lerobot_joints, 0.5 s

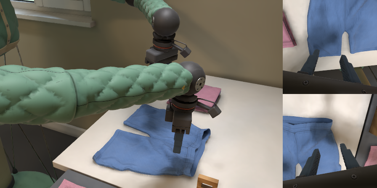R joints 74 32 -92 86 79 -82 48, 837 -124 119, -6 -2 -100, 12 -99 2, 47. L joints 73 36 -83 104 78 -94 35, 734 93 210, -8 6 -100, -54 -84 -1, 48. Torso joints 780. Base. Camera 903 -763 622, -23 85 -47, 96 26 0
{"right_j1.pos": 74.2, "right_j2.pos": 32.2, "right_j3.pos": -91.6, "right_j4.pos": 85.8, "right_j5.pos": 78.9, "right_j6.pos": -82.0, "right_j7.pos": 48.2, "right_grip.pos": 43, "left_j1.pos": 72.7, "left_j2.pos": 35.6, "left_j3.pos": -83.3, "left_j4.pos": 103.7, "left_j5.pos": 77.8, "left_j6.pos": -94.4, "left_j7.pos": 34.8, "left_grip.pos": 44, "t1.pos": 779.7, "forward.pos": 0.0, "left.pos": 0.0, "turn_left.pos": 0.0}

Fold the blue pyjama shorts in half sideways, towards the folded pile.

{"right_j1.pos": 73.7, "right_j2.pos": 33.5, "right_j3.pos": -91.1, "right_j4.pos": 88.5, "right_j5.pos": 77.0, "right_j6.pos": -80.2, "right_j7.pos": 60.7, "right_grip.pos": 46, "left_j1.pos": 71.3, "left_j2.pos": 36.9, "left_j3.pos": -81.9, "left_j4.pos": 115.8, "left_j5.pos": 78.9, "left_j6.pos": -96.4, "left_j7.pos": 54.5, "left_grip.pos": 47, "t1.pos": 779.8, "forward.pos": 0.1, "left.pos": 0.0, "turn_left.pos": 0.0}
